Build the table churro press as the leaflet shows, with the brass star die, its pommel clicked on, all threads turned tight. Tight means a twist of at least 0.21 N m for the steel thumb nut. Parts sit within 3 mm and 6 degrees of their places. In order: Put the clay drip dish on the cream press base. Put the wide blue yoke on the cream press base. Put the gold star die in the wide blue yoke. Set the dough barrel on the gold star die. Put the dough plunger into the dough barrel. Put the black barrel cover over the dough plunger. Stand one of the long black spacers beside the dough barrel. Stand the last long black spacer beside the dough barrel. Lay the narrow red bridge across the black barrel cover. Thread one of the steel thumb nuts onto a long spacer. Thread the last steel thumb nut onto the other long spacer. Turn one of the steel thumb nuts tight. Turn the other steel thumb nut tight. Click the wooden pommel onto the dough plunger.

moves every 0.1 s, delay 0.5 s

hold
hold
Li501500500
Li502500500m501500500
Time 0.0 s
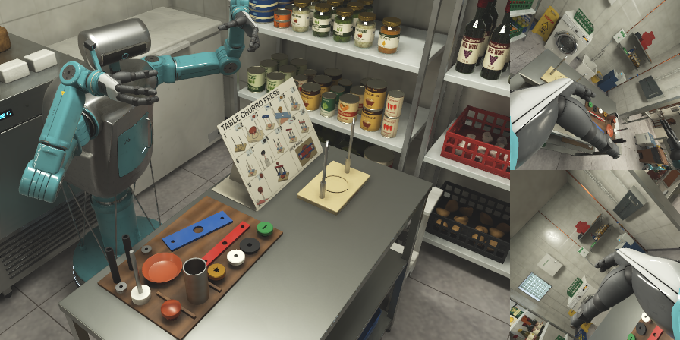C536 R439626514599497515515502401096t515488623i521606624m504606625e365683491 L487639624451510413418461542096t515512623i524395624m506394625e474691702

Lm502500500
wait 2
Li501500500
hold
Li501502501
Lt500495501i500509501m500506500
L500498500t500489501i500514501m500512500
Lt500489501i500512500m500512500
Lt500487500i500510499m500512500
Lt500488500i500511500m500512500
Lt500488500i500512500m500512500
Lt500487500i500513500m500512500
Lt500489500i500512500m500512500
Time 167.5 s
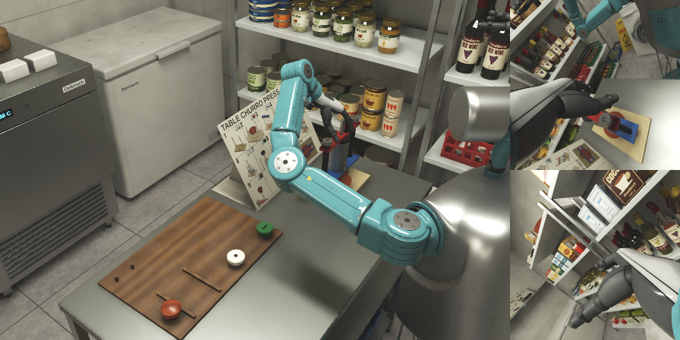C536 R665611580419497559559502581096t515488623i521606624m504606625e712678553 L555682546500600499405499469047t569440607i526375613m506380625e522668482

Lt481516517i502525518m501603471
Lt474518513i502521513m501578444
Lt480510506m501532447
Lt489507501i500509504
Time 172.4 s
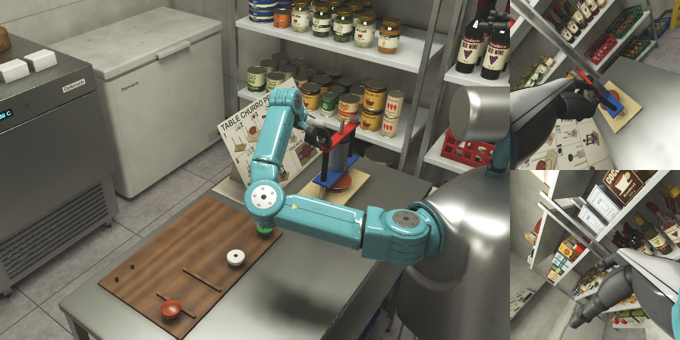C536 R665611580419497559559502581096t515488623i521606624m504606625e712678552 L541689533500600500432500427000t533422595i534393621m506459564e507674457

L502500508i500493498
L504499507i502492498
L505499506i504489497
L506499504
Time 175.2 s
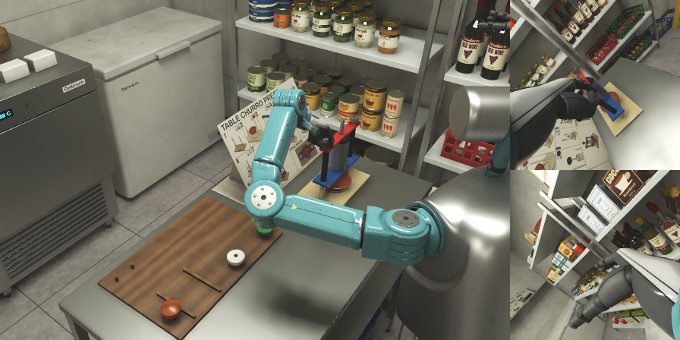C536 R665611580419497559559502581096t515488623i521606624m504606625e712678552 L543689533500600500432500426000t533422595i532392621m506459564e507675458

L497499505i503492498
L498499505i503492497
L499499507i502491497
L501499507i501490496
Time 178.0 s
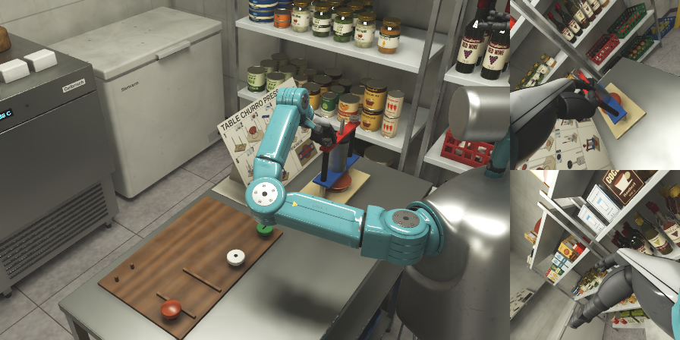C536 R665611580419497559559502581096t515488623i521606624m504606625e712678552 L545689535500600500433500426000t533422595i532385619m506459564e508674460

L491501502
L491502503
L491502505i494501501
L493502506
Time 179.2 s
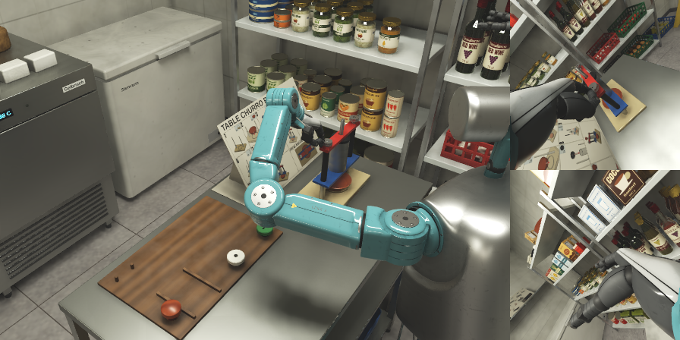C536 R665611580419497559559502581096t515488623i521606624m504606625e712678553 L539690536500600500433500426000t533422595i525399624m506459564e507675459

Li502491497
L502499503i503488495
L503499506i503489496
L504499507i504488496
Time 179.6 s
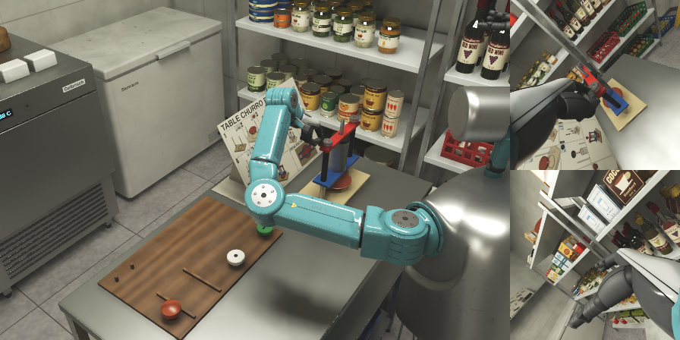C536 R665611580419497559559502581096t515488623i521606624m504606625e712678553 L539690536500600500433500425000t533422595i524397623m506459564e508675459

L506498506i505488495
L507498505i506489495
L508499503
L508499502i506494497
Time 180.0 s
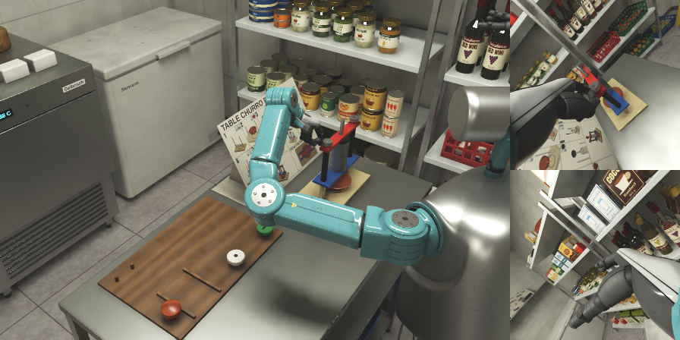C536 R665611580419497559559502581096t515488623i521606624m504606625e712678553 L538690537500600500434500425000t533422595i524395623m506459564e508675459

L508499501i507497498
L508499500i507501500
L507500499i505503501
L506500497i503505502
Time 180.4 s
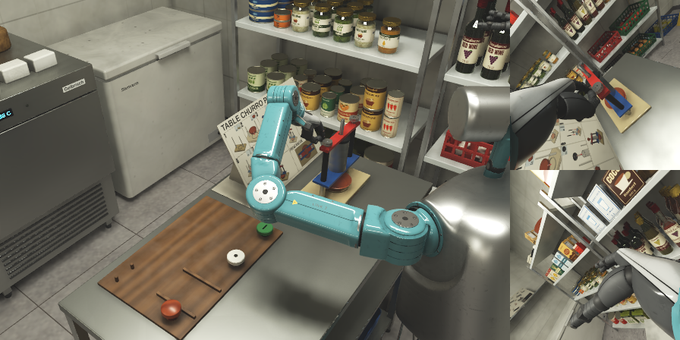C536 R665611580419497559559502581096t515488623i521606624m504606625e712678553 L540690540500600500434500425000t533422595i525386620m506459564e509674462

L505500496i501506503
L504500496i500507503
L503501495i500507503
L502501494i499507503
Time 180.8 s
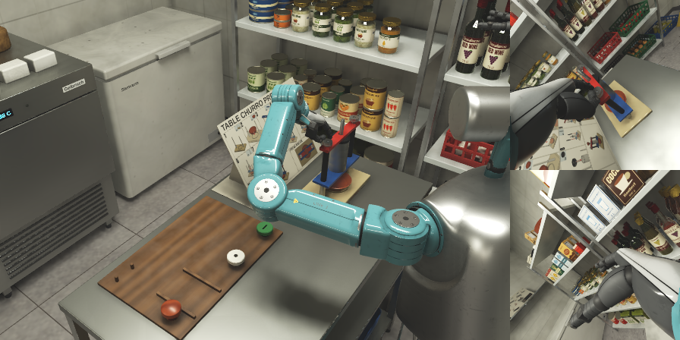C536 R665611580419497559559502581096t515488623i521606624m504606625e712678552 L543690540500600500434500425000t533422595i532381617m506459564e509674463

L500500494i499507503
L499500494i498507503
L498500494i498505502
L497501494i497506503
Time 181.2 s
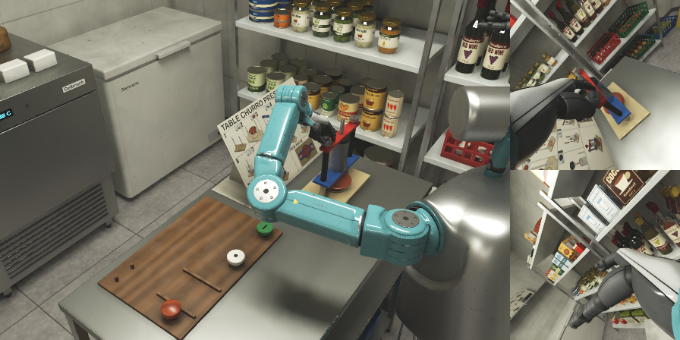C536 R665611580419497559559502581096t515488623i521606624m504606625e712678552 L545689539500600500434500425000t533422595i534385619m506459564e509674462

L495501495i496506503
L494500495
L493500496i495506503
L492501498i495505502
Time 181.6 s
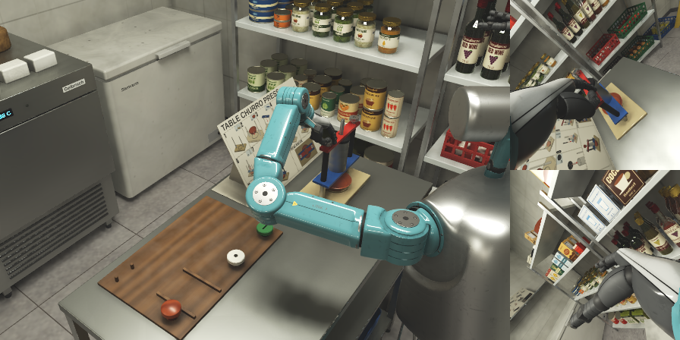C536 R665611580419497559559502581096t515488623i521606624m504606625e712678552 L546689536500600500433500426000t533422595i534388620m506459564e508675461

L492501500i495504501
L492501501i494503501
L491501502
L491501504i494500500
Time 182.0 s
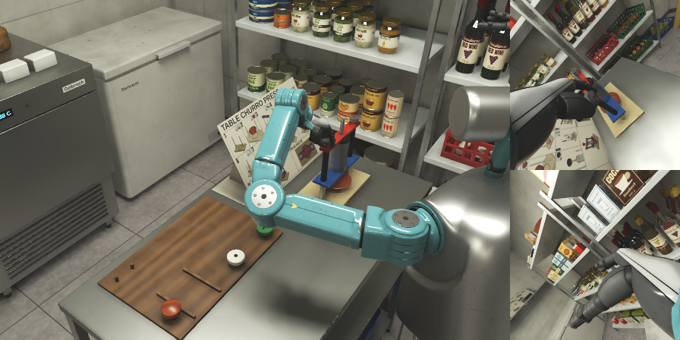C536 R665611580419497559559502581096t515488623i521606624m504606625e712678552 L544689534500600500433500426000t533422595i533390621m506459564e507675458

L492502506i493500500
L494502508i493498499
L496502508i494497499
L498501507
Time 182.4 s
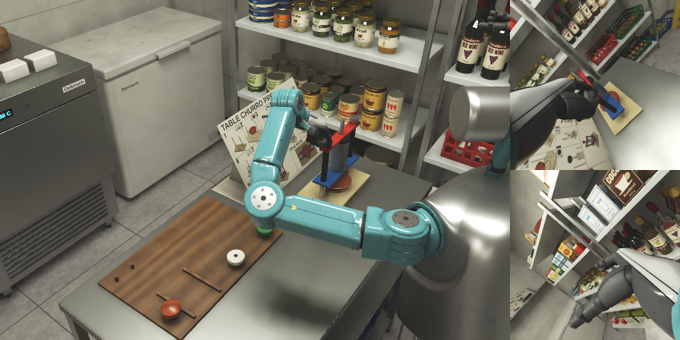C536 R665611580419497559559502581096t515488623i521606624m504606625e712678552 L542689533500600500432500427000t533422595i532394623m506459564e507675457

L500500507i498496499e502497505
L501500507i499492497e502497505
L502500508i501491497e502497505
L504500507i502492498
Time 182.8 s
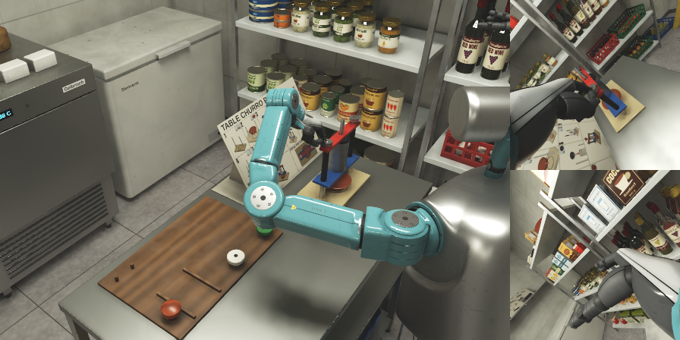C536 R665611580419497559559502581096t515488623i521606624m504606625e711678553 L539690535500600500433501426000t533422595i526398624m506459564e507675458

L505499506i504491497
L507499505i505491497
L508499504i506490496
L509499502i506490496
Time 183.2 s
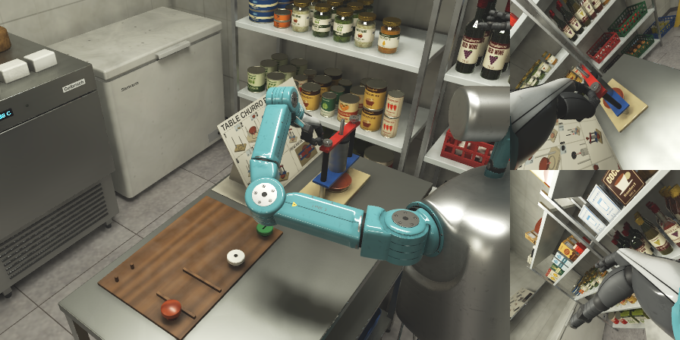C536 R665611580419497559559502581096t515488623i521606624m504606625e712678552 L539690537500600500433500425000t533422595i523398623m506459564e508675460

L509498500i507491497
L509498499i507495498
L508499498i505498499
L506500497i504503501
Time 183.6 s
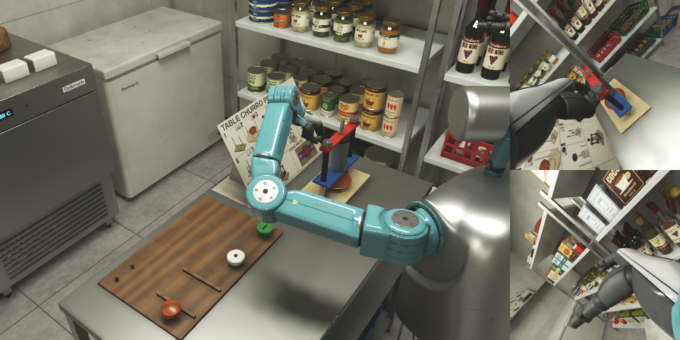C536 R665611580419497559559502581096t515488623i521606624m504606625e712678552 L540690540500600500434500425000t533422595i523393622m506459564e509674462

L504501496
L503500495i502503501
L503500495i500504502
L501500494i499505502
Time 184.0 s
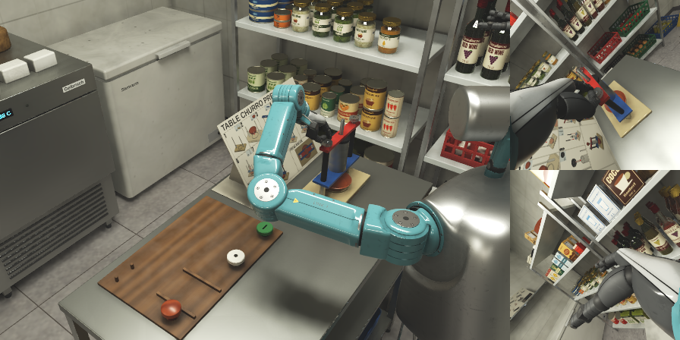C536 R665611580419497559559502581096t515488623i521606624m504606625e712678552 L543690540500600500434500425000t533422595i528381618m506459564e509674463

L500500494
L499500494i498506502
L498501494i498505502
L496501494i497506503
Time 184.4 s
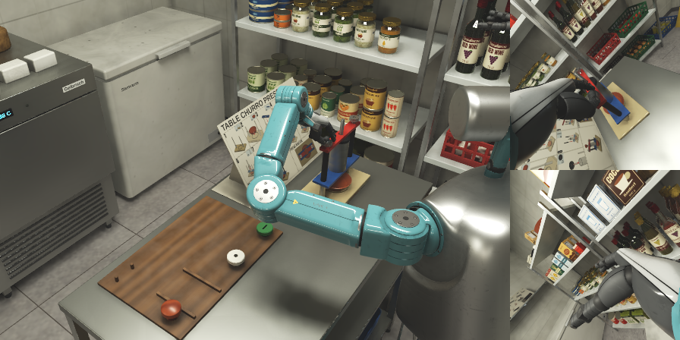C536 R665611580419497559559502581096t515488623i521606624m504606625e712678552 L545690538500600500434500425000t533422595i532383618m506459564e509674462

L494500495i497506503
L493500496i496507503
L492501498i495509504
L491501499i495510504
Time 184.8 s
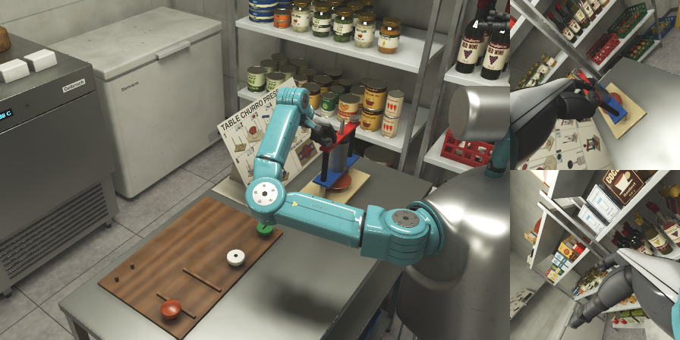C536 R665611580419497559559502581096t515488623i521606624m504606625e712678552 L545690536500600500433500425000t533422595i532384618m506459564e508674460

L491501501i494509504
L491501502i494508503
L491502504
L492503506
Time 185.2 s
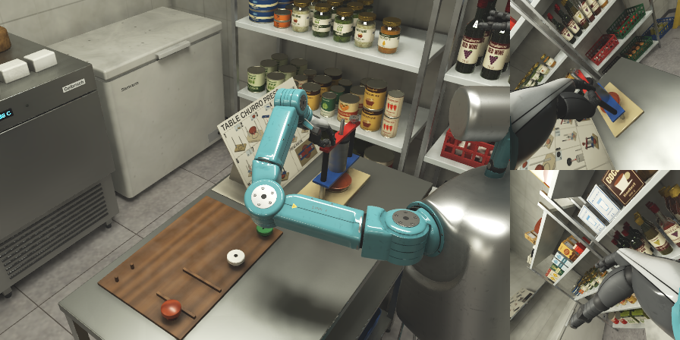C536 R665611580419497559559502581096t515488623i521606624m504606625e712678552 L544689534500600500433500426000t533422595i532385619m506459564e507675458

L494502507i494499499
L496501507i496497499
L498500506i498496499
L499500506i499496499
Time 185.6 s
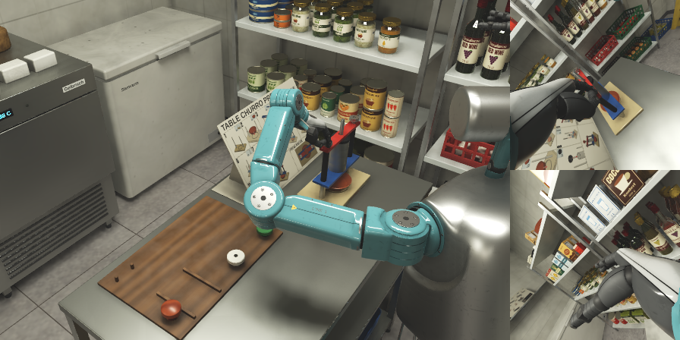C536 R665611580419497559559502581096t515488623i521606624m504606625e712678552 L542689533500600501432501427000t533422595i531396623m506459564e507675457

L500500507i500494498
L502500507i500492497
L504500506i501491497
L505499506i501491497
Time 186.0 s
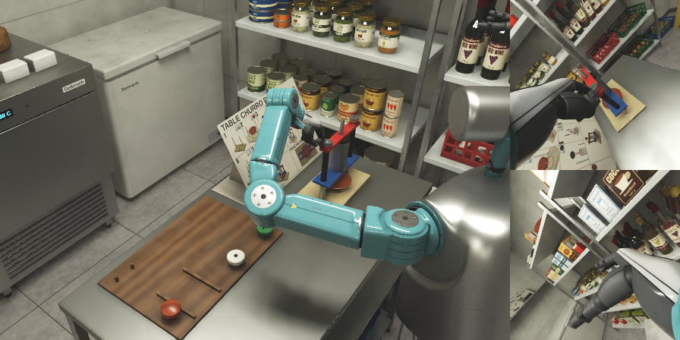C536 R665611580419497559559502581096t515488623i521606624m504606625e712678552 L539690536500600500433500426000t533422595i525399624m506459564e507675458

L507499505i503492498
L508499503i504491497
L508499502i505490497
L509499501i506490496
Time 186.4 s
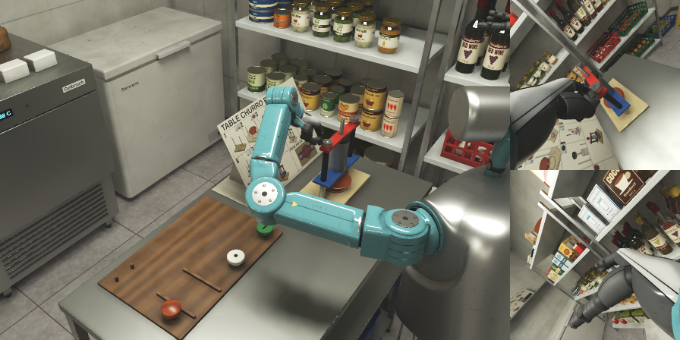C536 R665611580419497559559502581096t515488623i521606624m504606625e712678552 L539690538500600500434500425000t533422595i523398623m506459564e508675460

L509499499i507492497
L509499498i507496498
L507499496i506499499
L505500496i505502500
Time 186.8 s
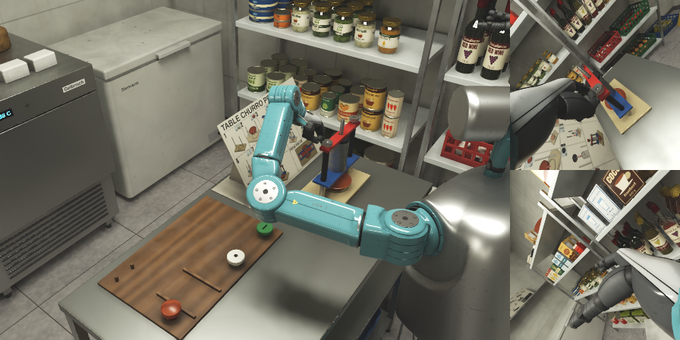C536 R665611580419497559559502581096t515488623i521606624m504606625e712678552 L541690540500600500434500425000t533422595i523392622m506459564e509675462

L504501495
L503500495
L502500495i501503501
L501500496i500503502
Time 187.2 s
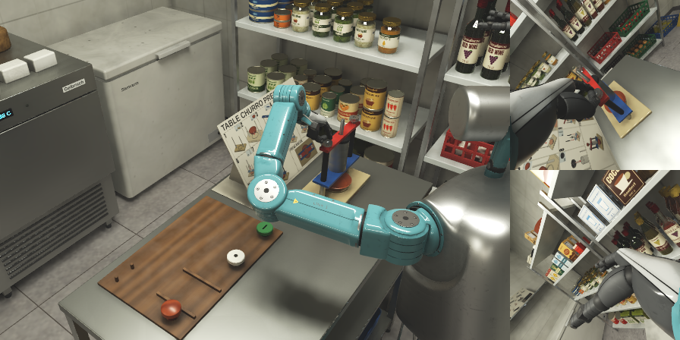C536 R665611580419497559559502581096t515488623i521606624m504606625e712678552 L544690540500600500434500425000t533422595i529382618m506459564e509675463

Li496506503
Li497506503
Li497505502
Li496505502
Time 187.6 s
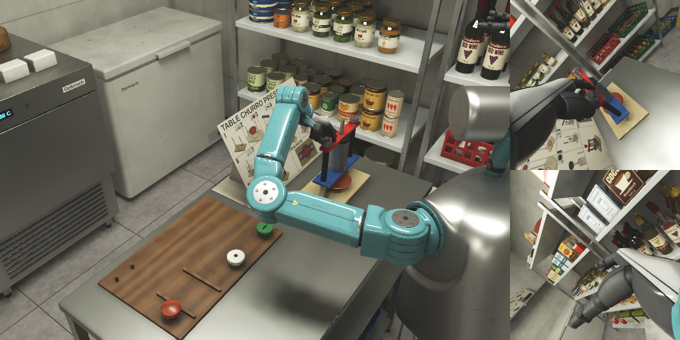C536 R665611580419497559559502581096t515488623i521606624m504606625e712678552 L545690538500600500434500425000t533422595i533383618m506459564e509675462

L498501498i496505502
L497501495i495505503
L496500494
L495500494i496507503e497497492
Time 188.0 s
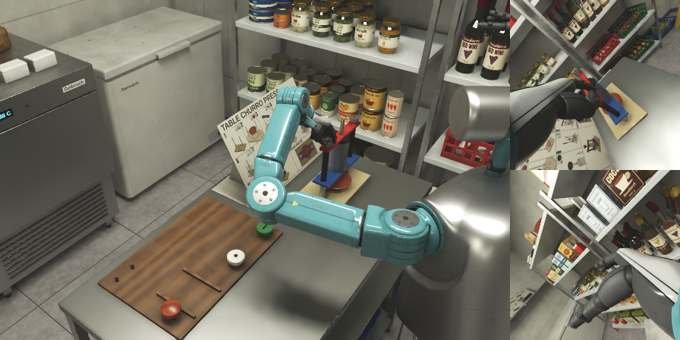C536 R665611580419497559559502581096t515488623i521606624m504606625e712678552 L546690537500600500433500426000t533422595i532386619m506459564e509675461

L494501495i496509504
L493501496
L491501497i496510504
L490501498i495510504
L490501500
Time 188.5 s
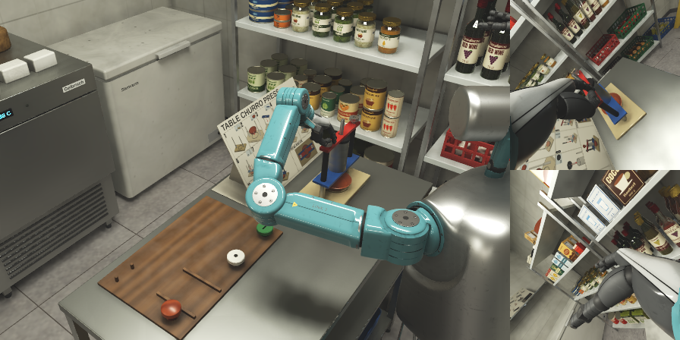C536 R665611580419497559559502581096t515488623i521606624m504606625e712678552 L546690536500600500433500426000t533422595i530384619m506459564e508675460

L490501502i493509503
L490501504
L490501505i492508502
L489501506i492508502
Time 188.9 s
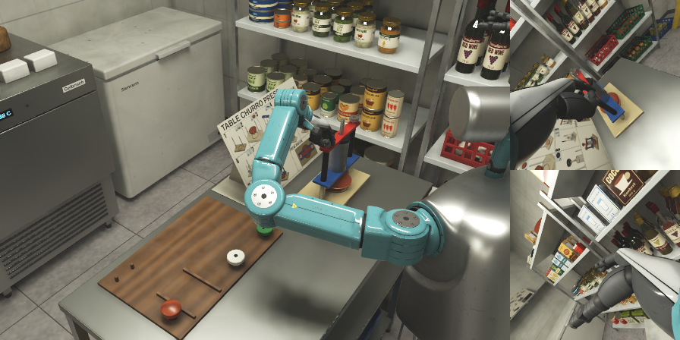C536 R665611580419497559559502581096t515488623i521606624m504606625e712678553 L545689534500600500432500426000t533422595i531386620m506459564e507675458

L490501508i490508502
L499501501500500500500
Li486507503
Li490502501
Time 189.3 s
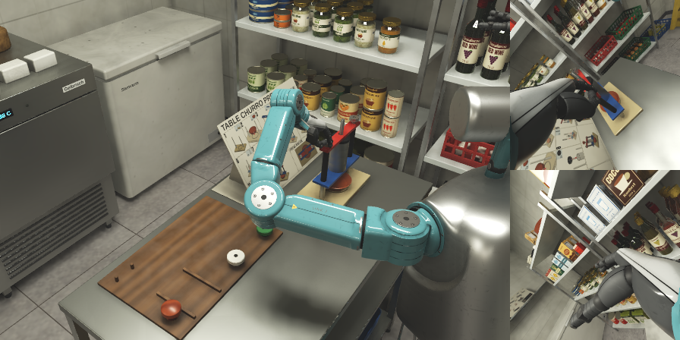C536 R665611580419497559559502581096t515488623i521606624m504606625e712678553 L542689533500600500431500427000t533422595i533390621m506459564e507675457

Li491500500
Li492501500
Li493500500
L497501502i494498500
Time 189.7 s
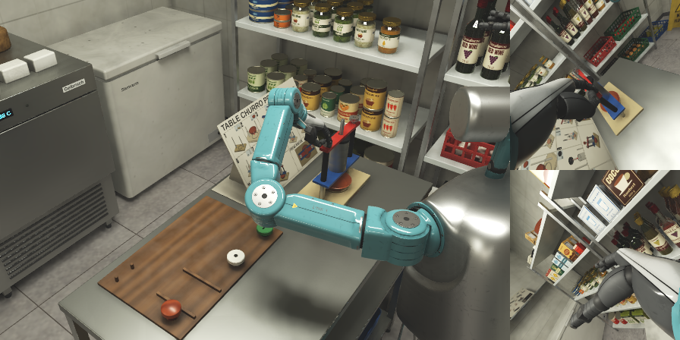C536 R665611580419497559559502581096t515488623i521606624m504606625e712678553 L541689534501600500430500429000t533422595i532397623m506459564e507675458

L502498496i498496499
L505495490i500495498
L505488492500499500500i502493498
L504482499500498500500i505493498
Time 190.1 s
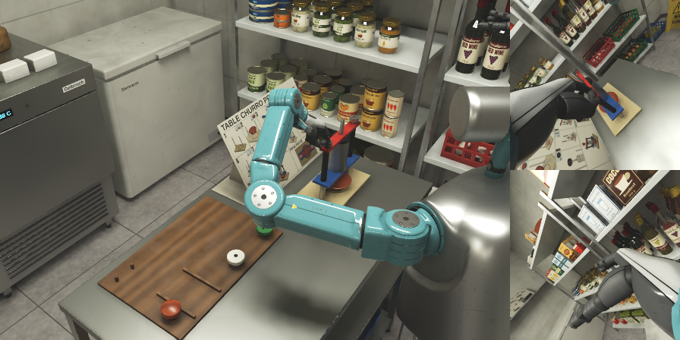C536 R665611580419497559559502581096t515488623i521606624m504606625e712678553 L542689533501600500429500429000t533422595i526398624m506459564e507675458

L512484506500495500500i506495499
L520492510500491500500i507498499
L524499512500486500500
L524503512500482500500
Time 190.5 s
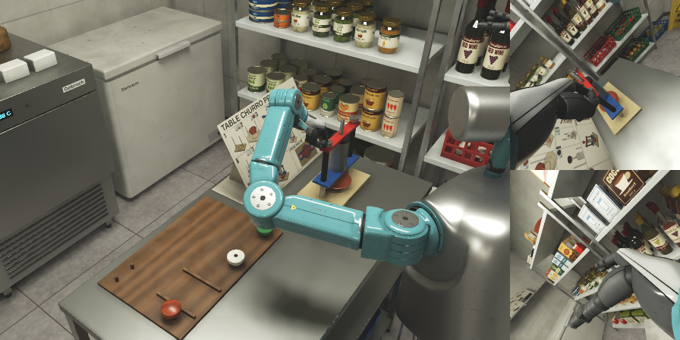C536 R665611580419497559559502581096t515488623i521606624m504606625e711678553 L542689532500600500431500428000t533422595i520397623m506459564e507675456

L524503511500481500500
L523501510500480500500
L523499511500480500500e507488513
L523499511500480500500
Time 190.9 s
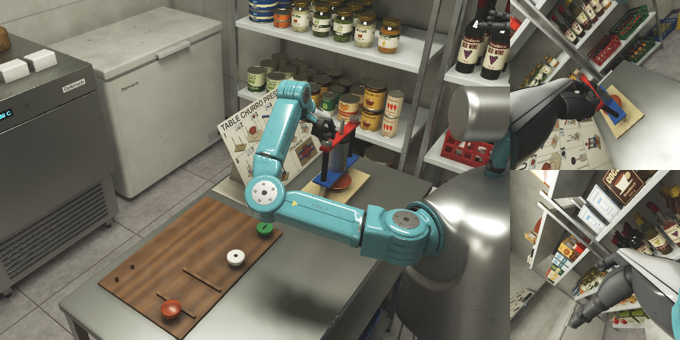C536 R665611580419497559559502581096t515488623i521606624m504606625e712678553 L547683533500600500436500423000t533422595i526390622m506459564e508672459

L522500512501481500500
L521500513501481500500
L520501515500480500500
L520502516500480500500
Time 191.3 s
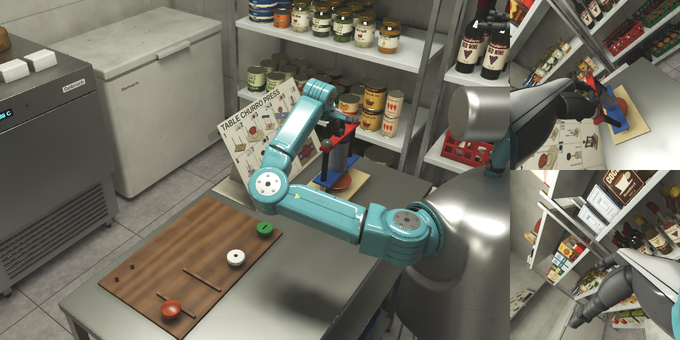C536 R665611580419497559559502581096t515488623i521606624m504606625e712678553 L557684538500600500460500409000t533422595i529390621m506459564e510669464

L518503518500480500500
L515503520500480500500
L514504522500482500500
L514506524501485500500
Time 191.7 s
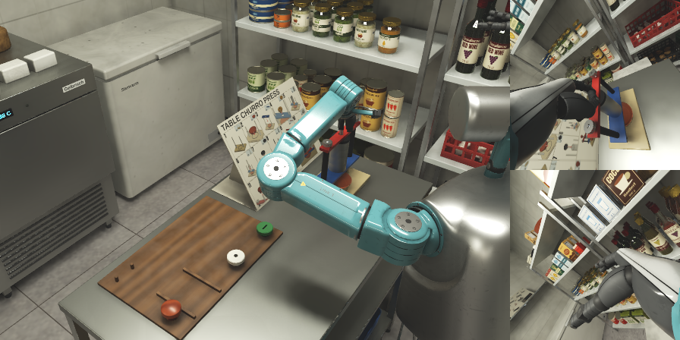C536 R665611580419497559559502581096t515488623i521606624m504606625e712678552 L566684543500600500487500401000t533422595i529390621m506459564e515664472

L510511519501489500500
L505514512500494500500e509500508
L502510505e503501503
L501503501
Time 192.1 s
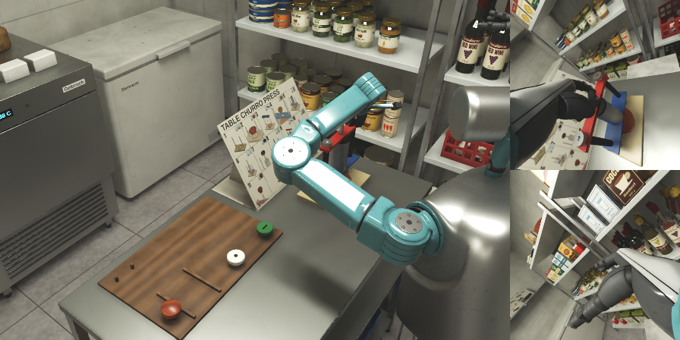C536 R665611580419497559559502581096t515488623i521606624m504606625e712678552 L574685550500600499517499401000t533422595i529390621m506459564e524660482

hold
hold
L500500500
L499500502
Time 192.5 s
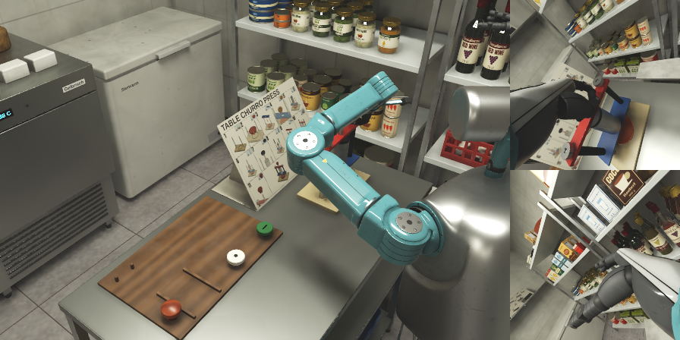C536 R665611580419497559559502581096t515488623i521606624m504606625e712678552 L579688557500600500533499405000t533422595i529390621m506459564e532660489

L498500504
L498500505501500500500
L498500506
L498500506
L498500505
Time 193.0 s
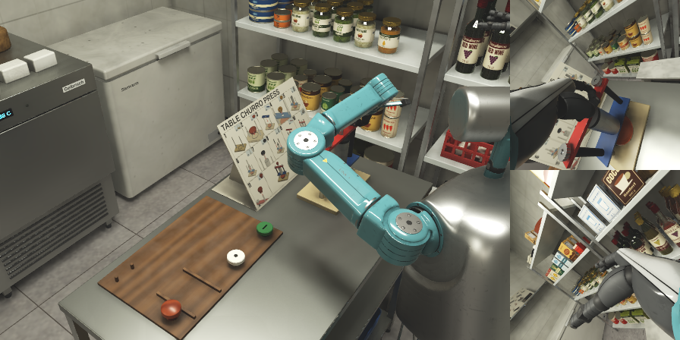C536 R665611580419497559559502581096t515488623i521606624m504606625e711678553 L579690558500600500533500406000t533422595i529390621m506459564e532660490

L499500505
L500500505
L501500506
L502500506
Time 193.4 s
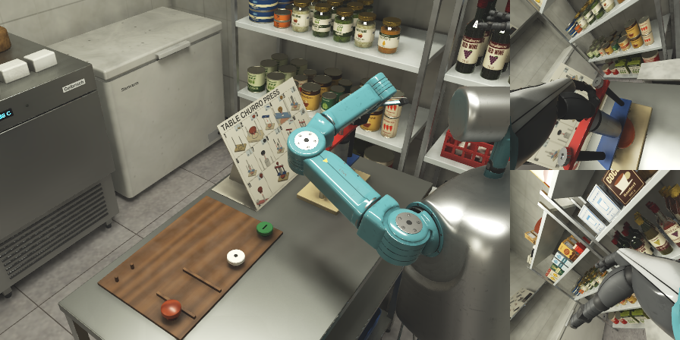C536 R665611580419497559559502581096t515488623i521606624m504606625e711678553 L578690560500600500533500406000t533422595i529390621m506459564e532660490

L503501506
L504501506
L505500505
L506500504i503498500
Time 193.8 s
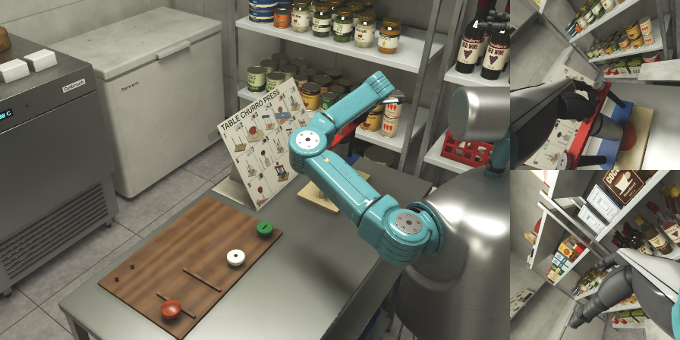C536 R665611580419497559559502581096t515488623i521606624m504606625e711678553 L578690562500600500533500406000t533422595i529390621m506459564e533660491

L507500504
L508500505
L509500505i505501500
L510500503
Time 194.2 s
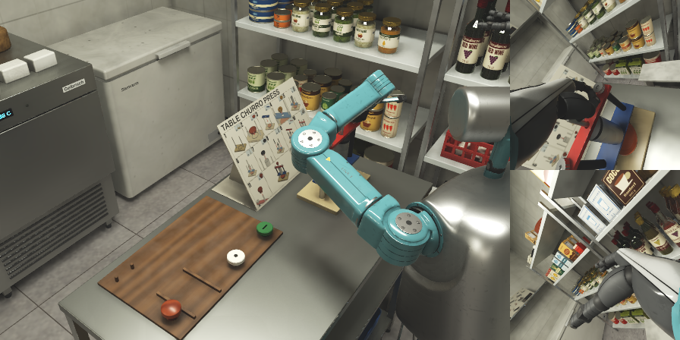C536 R665611580419497559559502581096t515488623i521606624m504606625e711678553 L578690564500600500534500406000t533422595i527391622m506459564e535660492

L510500502i505504501
L510500500i505506502
L509500498i505507503
L508499497i504507502
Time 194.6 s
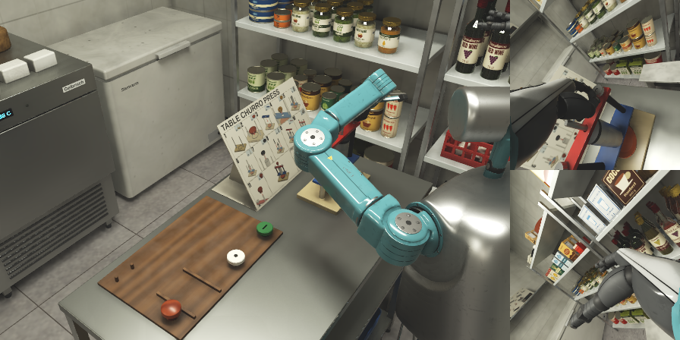C536 R665611580419497559559502581096t515488623i521606624m504606625e711678553 L579690566500600500535500406000t533422595i525387621m506459564e537660493

L508499496i502507503
L507500495i500508503
L505500494i499511504
L503500494i497509503
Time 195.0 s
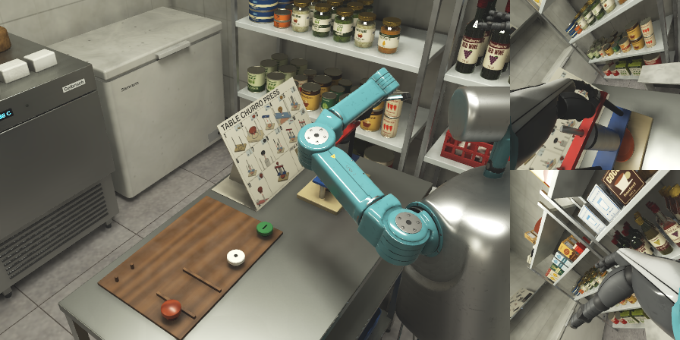C536 R665611580419497559559502581096t515488623i521606624m504606625e712678553 L582690568500600501534500406000t533422595i529383618m506459564e539660495

L502501493i496508503
L500501493i495507503
L498500493i495506502
L498500494i497504501
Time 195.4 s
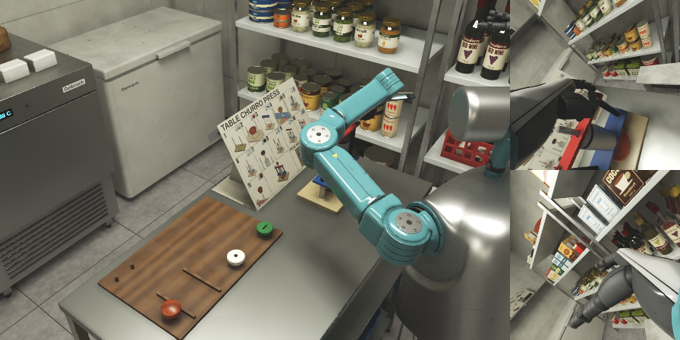C536 R665611580419497559559502581096t515488623i521606624m504606625e712678553 L585690567500600501533501406000t533422595i534385619m506459564e540660495

L497500494i497499500
L495500495i497497500
L495500496i497495500
L494500497
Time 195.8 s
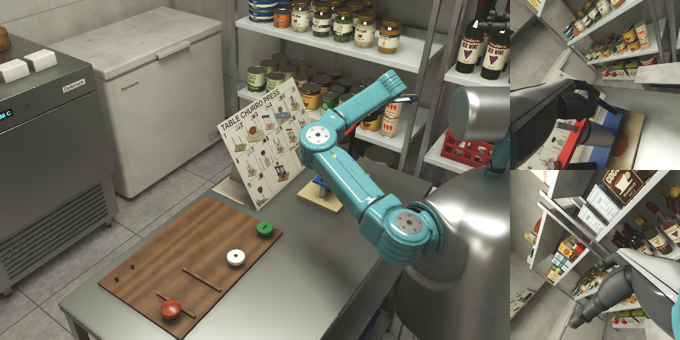C536 R665611580419497559559502581096t515488623i521606624m504606625e712678553 L586690564500600501533501405000t533422595i532394622m506459564e539660495

L493500498i496497499
L492500499
L492500501i497496498
L494500502i499495498e498498498
